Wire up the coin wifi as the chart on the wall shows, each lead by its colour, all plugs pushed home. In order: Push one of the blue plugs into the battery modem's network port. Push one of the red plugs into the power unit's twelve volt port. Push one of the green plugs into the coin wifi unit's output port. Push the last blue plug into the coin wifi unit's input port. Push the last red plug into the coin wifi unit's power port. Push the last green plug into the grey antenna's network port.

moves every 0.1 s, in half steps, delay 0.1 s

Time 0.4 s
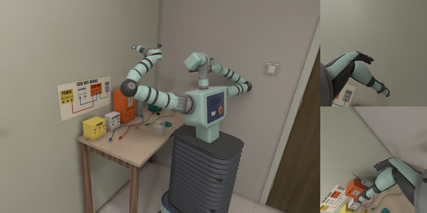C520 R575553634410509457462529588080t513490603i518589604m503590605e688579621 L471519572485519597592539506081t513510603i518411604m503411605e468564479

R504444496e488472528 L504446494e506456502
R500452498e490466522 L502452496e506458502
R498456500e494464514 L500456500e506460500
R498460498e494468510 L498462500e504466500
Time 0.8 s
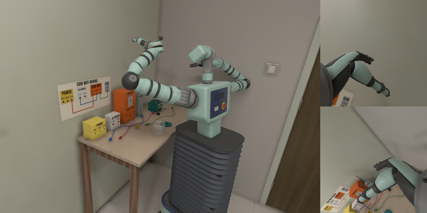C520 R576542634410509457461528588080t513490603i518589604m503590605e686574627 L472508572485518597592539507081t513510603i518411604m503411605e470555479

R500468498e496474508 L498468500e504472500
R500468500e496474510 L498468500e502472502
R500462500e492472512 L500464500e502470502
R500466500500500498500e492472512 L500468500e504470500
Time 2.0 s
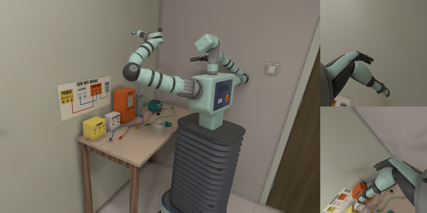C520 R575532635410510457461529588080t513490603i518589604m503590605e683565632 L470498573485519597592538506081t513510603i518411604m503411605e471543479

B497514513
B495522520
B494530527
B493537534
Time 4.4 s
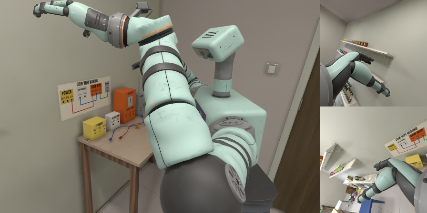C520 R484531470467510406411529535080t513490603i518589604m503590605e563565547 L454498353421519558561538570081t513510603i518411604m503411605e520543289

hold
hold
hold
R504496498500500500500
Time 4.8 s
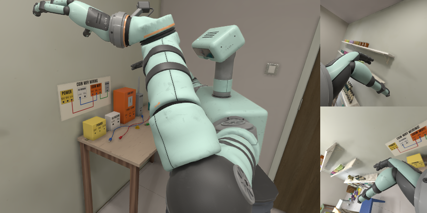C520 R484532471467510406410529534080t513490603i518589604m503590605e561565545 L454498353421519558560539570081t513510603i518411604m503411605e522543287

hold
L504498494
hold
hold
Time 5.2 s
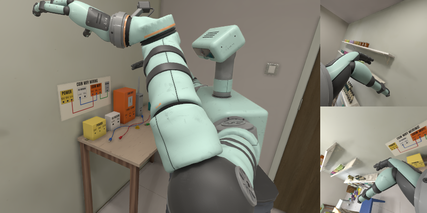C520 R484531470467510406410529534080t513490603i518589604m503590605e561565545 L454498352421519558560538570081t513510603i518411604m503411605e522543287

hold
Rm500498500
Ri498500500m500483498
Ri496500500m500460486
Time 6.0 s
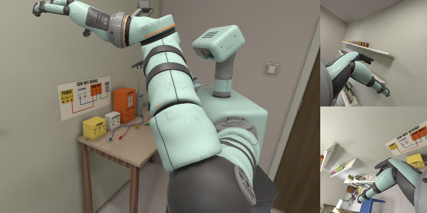C520 R484531470467510406411529534061t513490603i514589604m505538570e561565545 L454498352421519558560538570081t513510603i518411604m503411605e522543287

hold
Rm500500498
R504496498498500500500
R504494496490498498500
R506488494478494496500
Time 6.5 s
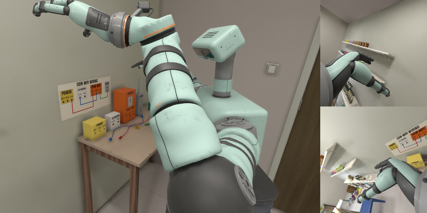C520 R484531470467509406411529534060t513489603i513589604m505537562e561565545 L454498352421519558560538570081t513510603i518411604m503411605e522543287

R508480492464490496500e504520500
R510474492450488492500e508524500
R512466496436484488500e504532498
R514456506422480484500e502542496
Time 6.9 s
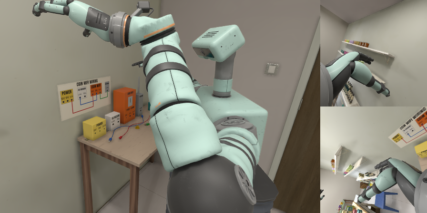C520 R485527469474485405410541518060t513489603i513589604m505537562e562569545 L454498352421519558560538570081t513510603i518411604m503411605e522543287

R512448520408478480500e502548494
R508448540394476476500e502552490
R500450562382472473500e498560488
R490460588372468471500e496564484
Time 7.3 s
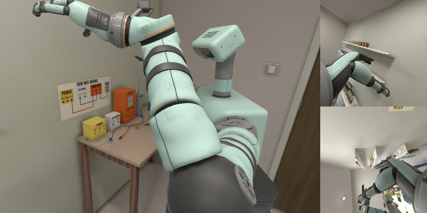C520 R487515474481429433419550470060t513489603i513589604m505537562e562579544 L454498352421519558560538570081t513510603i518411604m503411605e522543287

R479484612362466469500e496566480
R465518628354464465500e496568476
R451556634348464465500e492568472
R441600630346468465500e488568466
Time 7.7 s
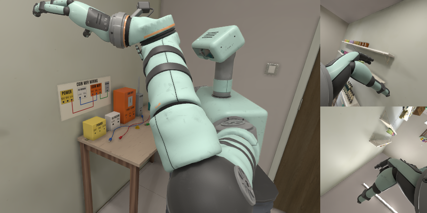C520 R481511501464409520444504417061t513489603i513589604m505537562e561594539 L454498352421519558560538570081t513510603i518411604m503411605e522543287

R437646620342474463500e488570460
R436684604340480461500e484570454
R442706582344488459500e480568450
R454712560354494459500e476564446
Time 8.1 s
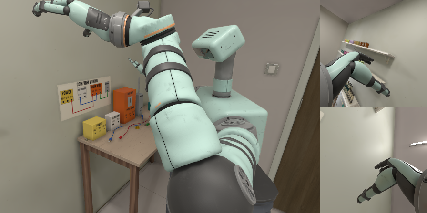C520 R466545530436492577450429451061t513489603i513589604m505537562e559610530 L454498352421519558560538570081t513510603i518411604m503411605e522543287

R466700536368498461500e476556444
R478682512380498465500e474550444
R486658492390494471500e476544444
R492634474398492476500e476538446
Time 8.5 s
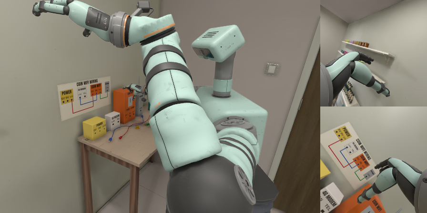C520 R457593537445575536428435526061t513489603i513589604m505537562e554623518 L454498352421519558560538570081t513510603i518411604m503411605e522543287

R496608460408490482500e478530450
R500586452420488486500e482526454
R500564450432490488500e484520462
R502546454444490492500e486514468
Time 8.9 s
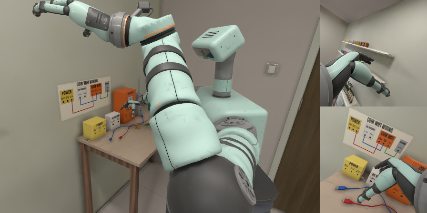C520 R456620527457586471418476552061t513489603i513589604m505537562e550631506 L454498352421519558560538570081t513510603i518411604m503411605e522543287

R502530464458492496500e490510474
R502518474472494498500e492508484
R502508486484496498500e494504492
R502500496
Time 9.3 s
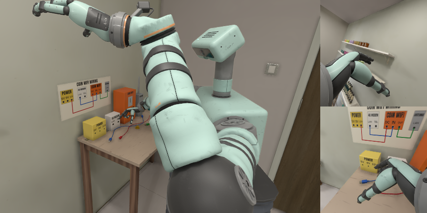C520 R456628518463572441414498551061t513489603i513589604m505537562e548634500 L454498352421519558560538570081t513510603i518411604m503411605e522543287

hold
R504496500500500500500
hold
R500498500t500503501i500498501
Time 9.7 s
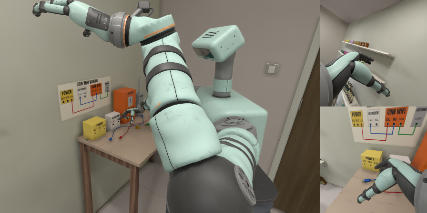C520 R456628517464571439414500551061t513489603i513589604m505537562e548634500 L454498352421519558560538570081t513510603i518411604m503411605e522543287

R494508500500498500500t500508501i500492501
R486518500500492500500t500511501i500489501
R476530502500482500500t500512500i500488500
R468540502500472500500t500511500i500492499
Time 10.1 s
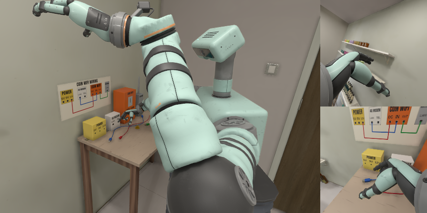C520 R454632517467571437411500547047t513498605i513579606m505537562e546633500 L454498352421519558560538570081t513510603i518411604m503411605e522543287

R466542502500468500500t500512500i500492499
R468540502500468500500t500514500i500488500
R468542502502468500500t500512500i500487500e444476512
R468542500502470502500t500503500i500497500
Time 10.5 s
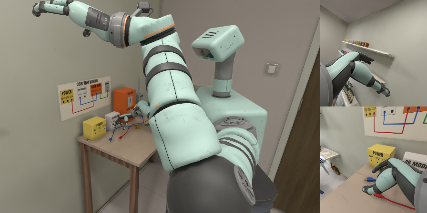C520 R446642517484570431403501523026t513513605i513567605m505537562e538629504 L454498352421519558560538570081t513510603i518411604m503411605e522543287

R474532500500480500500t501511498i501489498m500500498
R484522498500490500500t500501500i500497500m500500501
R494508500i500499500m500500501
R500500500t500509498i500491498m500500499
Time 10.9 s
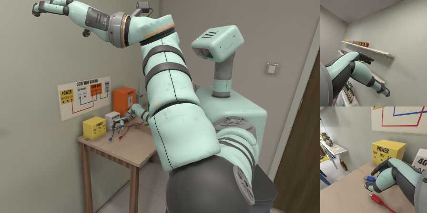C520 R441649517493570429400500509015t513520604i514558605m505537562e527624506 L454498352421519558560538570081t513510603i518411604m503411605e522543287

Rt499500500i499500500m499500500
Rt500506499i500495499m500500499
Rt499495501i499505501m500500501
hold
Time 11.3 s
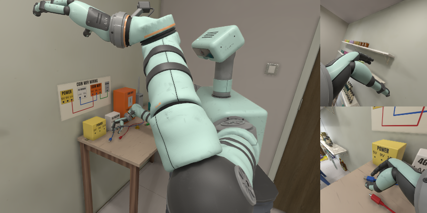C520 R441649517493570429400500510010t513523604i513556604m505537562e527624506 L454498352421519558560538570081t513510603i518411604m503411605e522543287

R502494500t500496501
hold
hold
hold
R494502498502498500500
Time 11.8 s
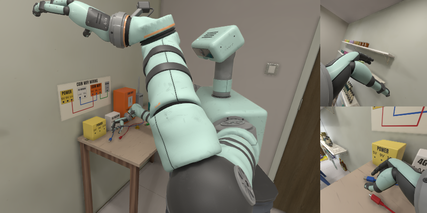C520 R441649517493570429400500510016t513519605i513559605m505537562e527624506 L454498352421519558560538570081t513510603i518411604m503411605e522543287

R482510496502494500500
R470522496500490500500
R464532496500486500500
R474534496500490500500
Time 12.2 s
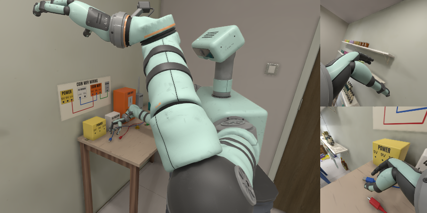C520 R437652516496571429400500505016t513519605i512559605m505537562e522621506 L454498352421519558560538570081t513510603i518411604m503411605e522543287

R486532494502496500500
R496522496
R502514496
hold
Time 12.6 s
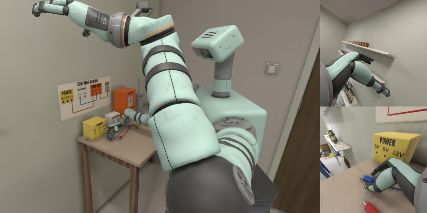C520 R433659516500571429400500500016t513519605i512559605m505537562e514615506 L454498352421519558560538570081t513510603i518411604m503411605e522543287

R500498500500500500500
hold
hold
Rt500504500i500498501
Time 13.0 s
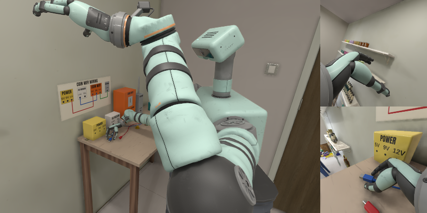C520 R433661515500571429400500500016t513519605i512559605m505537562e514615507 L454498352421519558560538570081t513510603i518411604m503411605e522543287

R504496498t500507500i500496501
Ri500495500
Rt500505500i501493500
Rt500505500i501493500
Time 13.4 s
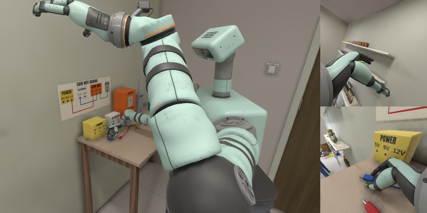C520 R433660515500571429400500500010t513524605i513556606m505537562e514615506 L454498352421519558560538570081t513510603i518411604m503411605e522543287

Rt500505500i501494500
Rt500503500i500495500
Rt500507498i501492497m500500499
Rt501514495i502485494m500500497
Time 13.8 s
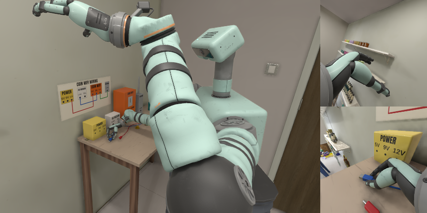C520 R433660515500571429400500500004t513527605i513552606m505537562e514615506 L454498352421519558560538570081t513510603i518411604m503411605e522543287

Rt502519492i504480491
Rt502519492i503482492m500500497
Rt502520492i504481492m500500497
hold
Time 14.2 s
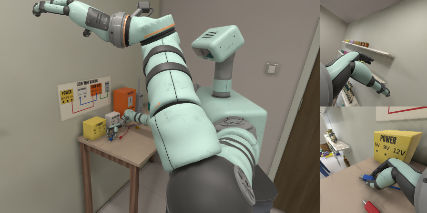C520 R433661515500571429400500500002t513528604i513550605m505537559e514615506 L454498352421519558560538570081t513510603i518411604m503411605e522543287

Rm500500497
hold
R502494500
R502482500500502500500m500500498
R504468500500506500500
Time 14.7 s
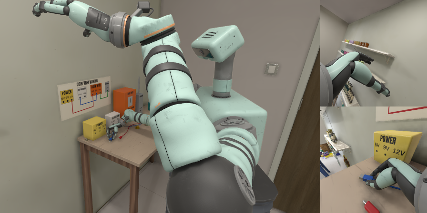C520 R433660515500571429400500500003t513528604i513550605m505537556e514615506 L454498352421519558560538570081t513510603i518411604m503411605e522543287

R506460502500518500500
R510460502500528500500m500501498
R512462502500532502500
R512464504500534502500
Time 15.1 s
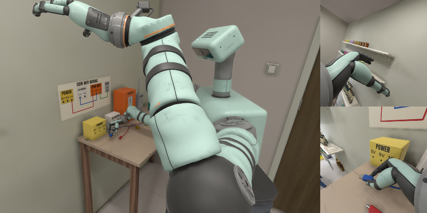C520 R434652516489571431401500516003t513528604i513550605m505538554e521622505 L454498352421519558560538570081t513510603i518411604m503411605e522543287

R512468506498536500500e536530474
R514472506498536500500
R514474506500534500500
R514474508500534502500
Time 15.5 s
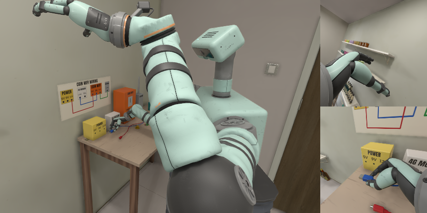C520 R436646518470571436409500543003t513528604i513550605m505538553e531629499 L454498352421519558560538570081t513510603i518411604m503411605e522543287

R514476508500534502500
R514478510500534500500
R514480512500534500500
R516484512500534500500
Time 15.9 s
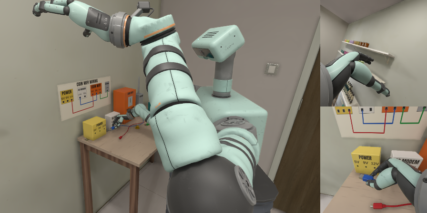C520 R438641520454571447424500565003t513528604i513550605m505538553e536633494 L454498352421519558560538570081t513510603i518411604m503411605e522543287

R516484512500534500500e510512470
R514486512500534500500e514510480
R514488514500534500500e516508488
R516492516500534500500e514506490
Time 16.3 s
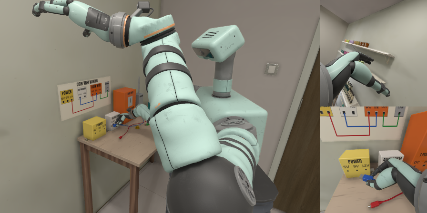C520 R441638524442571461444500583003t513528604i513550605m505538553e539636488 L454498352421519558560538570081t513510603i518411604m503411605e522543287

R514494516500534500500e510504488
R514496518500536500500e506504488
R512500518500536500500e502504488
R510504518500534500500e500504488
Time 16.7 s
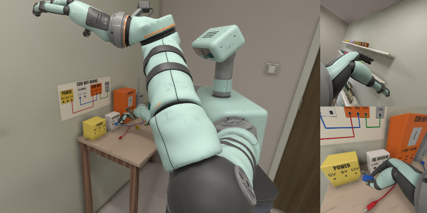C520 R443638528433571478469500595003t513528604i513550605m505538553e541637486 L454498352421519558560538570081t513510603i518411604m503411605e522543287

R508504516500534500500e496502488
R508506518502534500500e492500490
R506510518502534500500e488498492
R504512518500536500500e484496494
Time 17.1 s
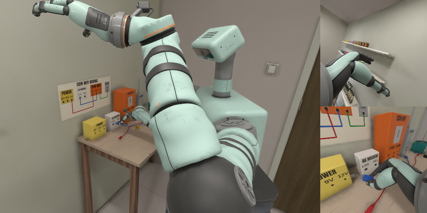C520 R445640533430571496494500600003t513528604i513550605m505538553e541637483 L454498352421519558560538570081t513510603i518411604m503411605e522543287

R500512520500536500500e480496496
R498514520500534500500e476494498
R496518518500534500500e472492500
R492518518500534500500e468490504
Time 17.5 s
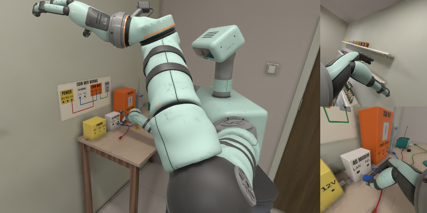C520 R444643538431571515522500598003t513528604i513550605m505538553e537637482 L454498352421519558560538570081t513510603i518411604m503411605e522543287

R490518520500534500500e462486506
R486518518500532500500e460482508
R484514514500520500500
R486510512500510500500
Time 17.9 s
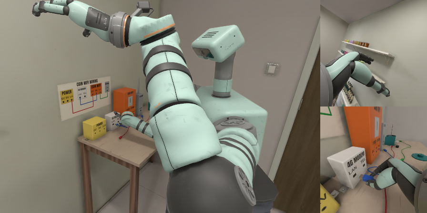C520 R441648542437571531544500590003t513528604i513550605m505538553e529634484 L454498352421519558560538570081t513510603i518411604m503411605e522543287

R494504508
hold
R502498500
hold
hold
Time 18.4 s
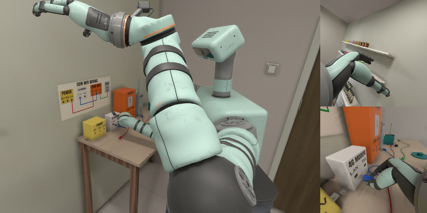C520 R440649544438571533547500588003t513528604i513550605m505538553e526632484 L454498352421519558560538570081t513510603i518411604m503411605e522543287

R496498502
R490500504
R490500506
R492498504
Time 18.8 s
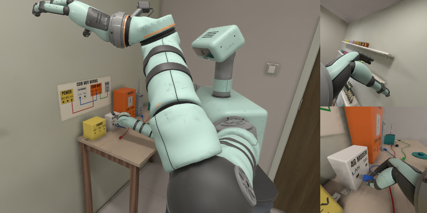C520 R438650544438571533547500588003t513528604i513550605m505538553e525631485 L454498352421519558560538570081t513510603i518411604m503411605e522543287

R496496504
R498496504
R496498504
R496498504t503520493
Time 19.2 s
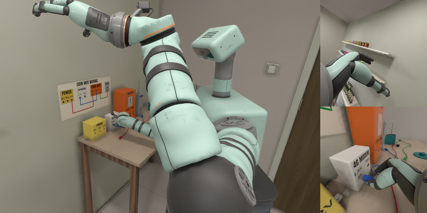C520 R437650545438571533547500588003t513528604i513550605m505538553e523630485 L454498352421519558560538570081t513510603i518411604m503411605e522543287

R498496502
hold
hold
R494498502t505523490i504478490
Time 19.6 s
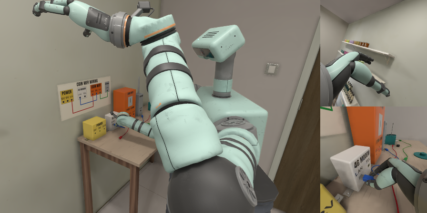C520 R436650545438571533547500588003t512528604i513550605m505538553e522630486 L455498352421519558560538570081t513510603i518411604m503411605e522543287

R490496502t505529487i505473487
R488496502t506529486i506473486
R486498502i506472485
R484500502
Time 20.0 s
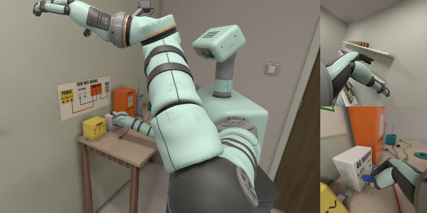C520 R435649545438571533547499588002t512529604i513550606m505538553e521629486 L455497352421519558560538570081t513510603i518411604m503411605e522543287

R484500504
R482498506
R480500506t504527487i506470484
hold
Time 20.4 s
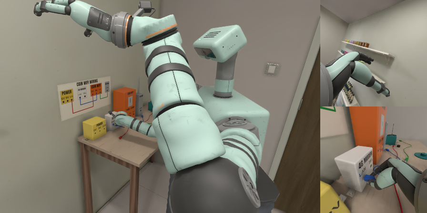C520 R434649545438571534547499588001t511530604i513551606m505538553e519628486 L455497352421519558560538570081t513510603i518411604m503411605e522543287

R482502506
hold
hold
hold
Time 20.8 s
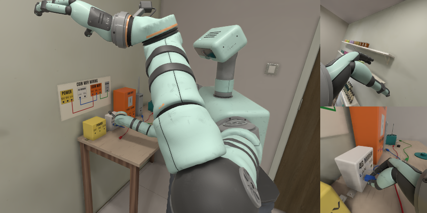C520 R434649546438571534547499588001t509531603i513552606m505538553e519628486 L455497352421519558560539570081t513510603i518411604m503411605e522543287

R480500502
R478500502
R476500504
R476500504
hold
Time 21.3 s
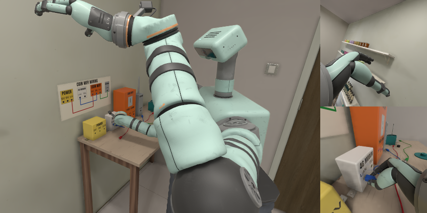C520 R433649546439571534548499588001t509532603i513552606m505538553e518627486 L456497352421519558560539570081t513510603i518411604m503411605e522543287

hold
R486502502t506519492i505475490
R494502500t502507498i502491498
R498502500t499500500i500501500
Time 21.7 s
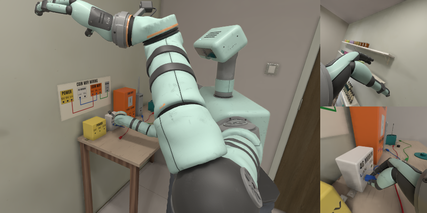C520 R434649546439571534548499588001t509532603i513552606m505538553e518628486 L456497352421519558560539570081t513510603i518411604m503411605e522543287

R502500498t499499500i500501500
R504500498t499498500i500501500
Rt499497500i500501500
R508498498t500494500i500503499m500500501
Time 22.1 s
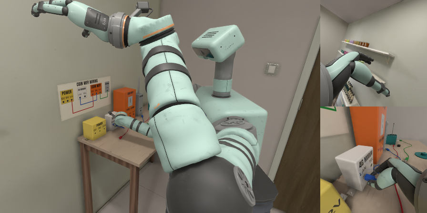C520 R434650545438571533547500588004t509530603i512556606m505538553e520629486 L454498352421519558560538570081t513510603i518411604m503411605e522543287

R514498496t502494501i500502499m500501503
R518498496t503495501i500500499m500500504
R518498496t503497501m500499507e516508504
R512498498e512506504
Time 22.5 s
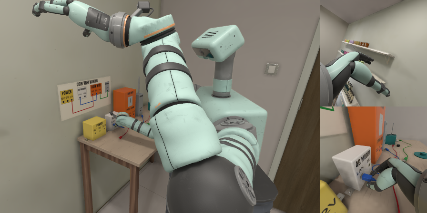C520 R436650544438571533547500588011t510524604i512558606m505538555e522630485 L454498352421519558560538570081t513510603i518411604m503411605e522543287

Rm500500503
R502498500m500500502
Rt501500500i500499500
Rt501503500i500497500m500499502
Rt501505500i501495500
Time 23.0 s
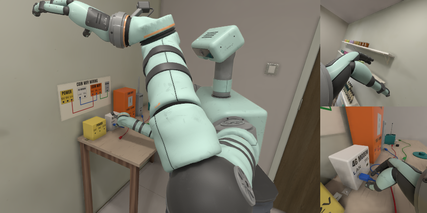C520 R438650544438571533547500588011t512523605i512557605m506537561e524631485 L454498352421519558560538570081t513510603i518411604m503411605e522543287

Rt500505500i500495500
Rt500505500i500495500
Rt500505500i501495500
Rt500505500i501494500
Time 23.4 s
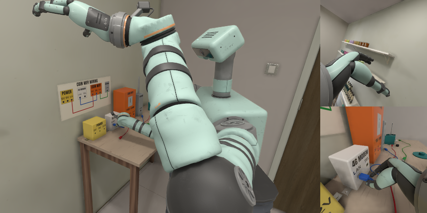C520 R438650544438571533547500588004t513528605i513552606m506536562e524631485 L454498352421519558560538570081t513510603i518411604m503411605e522543287

Rt500500499
Rt501507497i501492497m500500499
R500498500i501493497m500500498
R496498502t501509498i501492497
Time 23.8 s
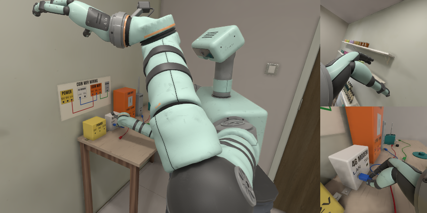C520 R438650544438571533547500588000t513529604i513548606m506536562e524631485 L454498352421519558560538570081t513510603i518411604m503411605e522543287

R492496502t501509498i502491497m500500497
R490496504t502510498i502490497
R486498506t502510497i502488496m500500497
R482500506t502510496i502487495
